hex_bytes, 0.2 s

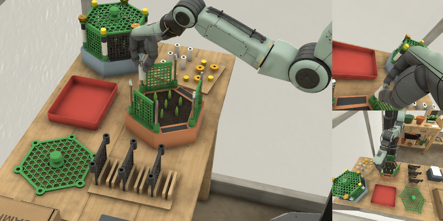R -48 875 1184, -11 99 -5, -71 -4 70, 6, tips 20 39 149, 21 74 150, 9 55 75, -14 51 68. Camera 1038, 2 67 75, 100 -3 0

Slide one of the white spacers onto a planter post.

6AA8A369A7E87FB88FE657FF7C08007F383B8058007E68277FF7FE821
